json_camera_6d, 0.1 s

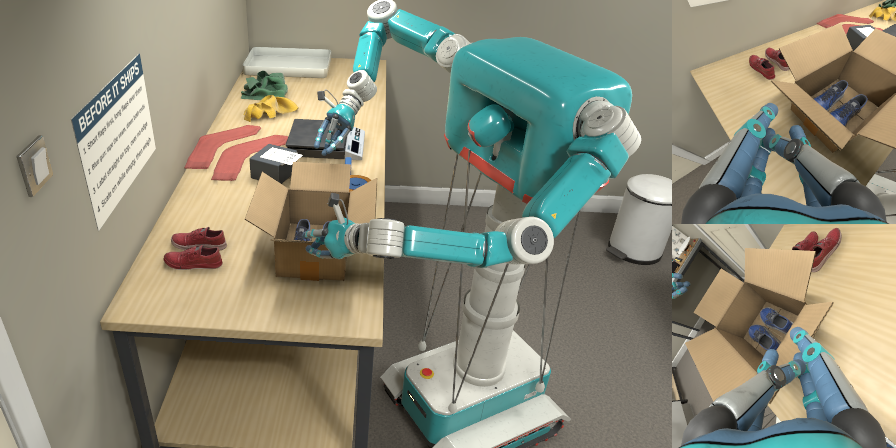R -31 -220 1720, -50 83 -27, 17 39 90, 0, tips 0 21 112, 18 0 131, 0 25 131, -18 0 130. L -45 31 1342, -65 1 76, 24 -94 23, 0, tips 0 -19 113, 18 0 131, 0 -23 131, -18 0 130. Base. Camera 997, 1 -83 -56
{"right": {"position": [-0.031, -0.220, 1.720], "rotation": [-0.852, -0.404, 0.334, 0.169, 0.392, 0.904], "gripper": 0.000, "thumb": [0.000, 0.021, 0.112], "index": [0.018, 0.000, 0.131], "middle": [0.000, 0.025, 0.131], "ring": [-0.018, 0.000, 0.130]}, "left": {"position": [-0.045, 0.031, 1.342], "rotation": [-0.719, -0.332, -0.610, 0.244, -0.943, 0.226], "gripper": 0.000, "thumb": [0.000, -0.019, 0.113], "index": [0.018, 0.000, 0.131], "middle": [0.000, -0.023, 0.131], "ring": [-0.018, 0.000, 0.130]}, "base": [0.000, 0.000, 0.000]}

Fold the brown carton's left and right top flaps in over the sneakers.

{"right": {"position": [-0.026, -0.230, 1.739], "rotation": [-0.856, -0.486, 0.174, -0.027, 0.379, 0.925], "gripper": 0.000, "thumb": [0.000, 0.024, 0.109], "index": [0.018, 0.000, 0.131], "middle": [0.000, 0.021, 0.130], "ring": [-0.018, 0.000, 0.131]}, "left": {"position": [-0.053, 0.029, 1.350], "rotation": [-0.741, -0.312, -0.594, 0.250, -0.950, 0.186], "gripper": 0.000, "thumb": [0.000, -0.021, 0.111], "index": [0.018, 0.000, 0.130], "middle": [0.000, -0.019, 0.130], "ring": [-0.018, 0.000, 0.130]}, "base": [0.000, 0.000, 0.000]}
